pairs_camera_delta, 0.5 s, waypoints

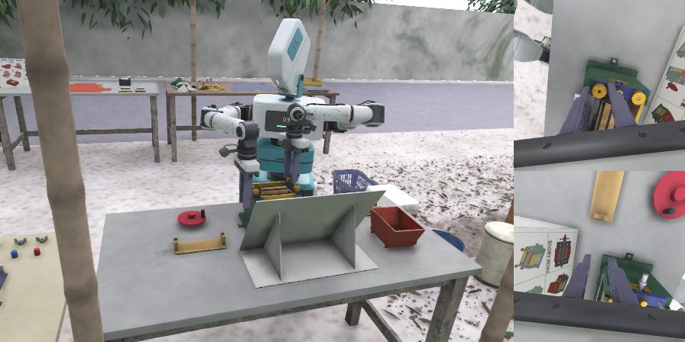R -43 108 1304, -5 93 37, -35 -37 86, 32. L 133 22 1478, -5 93 37, 61 33 -72, 32. Base. Camera 748, 5 -93 -37

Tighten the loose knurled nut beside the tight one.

R: position x=+0 y=+0 z=+0 grip=-1 | L: position x=+0 y=+0 z=+0 rotation rx=+3.3 ry=-58.8 rz=-24.0 | base forward=+0 left=+0 turn_left=+0.0
